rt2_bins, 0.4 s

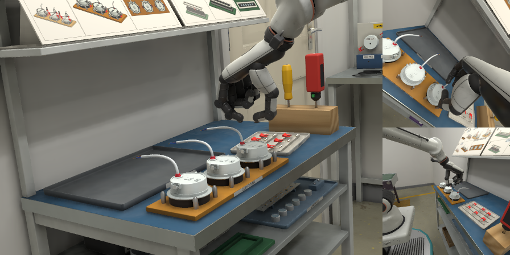R 534 84 115, 5 -11 -99, 96 28 2, 10, tips 24 43 154, 25 88 156, 9 62 103, -14 57 93, -30 56 83. Base. Camera -223 966 372, 72 -66 -22, -69 -72 -9

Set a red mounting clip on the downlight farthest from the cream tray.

0 138 90 122 125 135 68 235 128 128 128 128 130 129 128 128 130 128 128 128 128 128 129 128 128 128
